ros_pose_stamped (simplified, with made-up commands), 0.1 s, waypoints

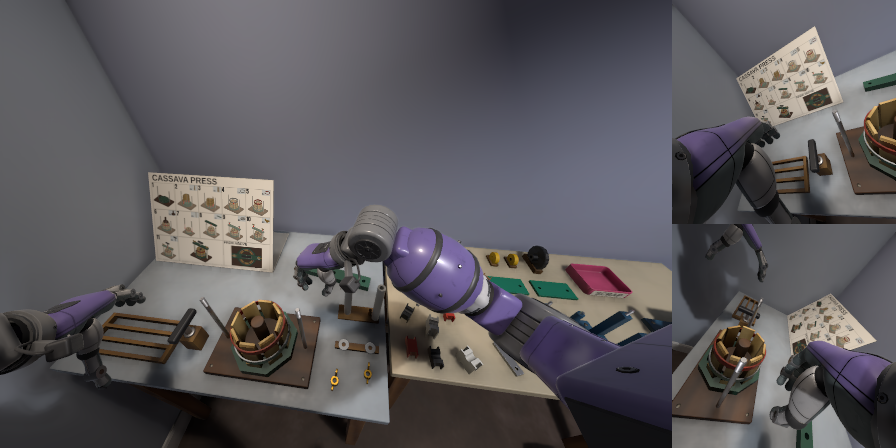R 429 -67 174, 0 2 -100, 70 72 1, 31, tips 15 24 125, 24 70 125, 6 70 125, -10 40 67. L 410 280 202, 0 0 -100, -100 0 0, 96, tips 15 24 116, 21 -118 116, 4 -118 118, -13 -119 114. Base. Camera 138 -25 606, 73 -22 -65, -29 -96 0
right_pose: {position: {x: 0.4287, y: -0.0666, z: 0.1745}, orientation: {x: -0.375, y: -0.927, z: -0.010, w: 0.006}}
right_gripper: {position: 0.0310}
right_thumb: {thumb_x: 0.0148, thumb_y: 0.0238, thumb_z: 0.1245}
right_index: {index_x: 0.0237, index_y: 0.0697, index_z: 0.1254}
right_middle: {middle_x: 0.0065, middle_y: 0.0699, middle_z: 0.1254}
right_ring: {ring_x: -0.0099, ring_y: 0.0401, ring_z: 0.0667}
left_pose: {position: {x: 0.4100, y: 0.2804, z: 0.2017}, orientation: {x: 0.708, y: -0.706, z: -0.002, w: 0.000}}
left_gripper: {position: 0.0960}
left_thumb: {thumb_x: 0.0148, thumb_y: 0.0241, thumb_z: 0.1161}
left_index: {index_x: 0.0213, index_y: -0.1176, index_z: 0.1165}
left_middle: {middle_x: 0.0039, middle_y: -0.1183, middle_z: 0.1181}
left_ring: {ring_x: -0.0129, ring_y: -0.1188, ring_z: 0.1139}
base: {forward: 0.0000, left: 0.0000, turn_left: 0.000}

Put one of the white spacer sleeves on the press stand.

right_pose: {position: {x: 0.4338, y: -0.1222, z: 0.1698}, orientation: {x: -0.436, y: -0.900, z: -0.001, w: 0.000}}
right_gripper: {position: 0.0306}
right_thumb: {thumb_x: 0.0149, thumb_y: 0.0236, thumb_z: 0.1245}
right_index: {index_x: 0.0237, index_y: 0.0699, index_z: 0.1253}
right_middle: {middle_x: 0.0065, middle_y: 0.0700, middle_z: 0.1251}
right_ring: {ring_x: -0.0099, ring_y: 0.0400, ring_z: 0.0660}
left_pose: {position: {x: 0.4101, y: 0.2805, z: 0.2018}, orientation: {x: 0.708, y: -0.706, z: -0.002, w: 0.000}}
left_thumb: {thumb_x: 0.0148, thumb_y: 0.0229, thumb_z: 0.1167}
left_index: {index_x: 0.0212, index_y: -0.1163, index_z: 0.1176}
left_middle: {middle_x: 0.0039, middle_y: -0.1177, middle_z: 0.1180}
left_ring: {ring_x: -0.0128, ring_y: -0.1189, ring_z: 0.1138}
base: {forward: 0.0000, left: -0.0003, turn_left: 0.000}
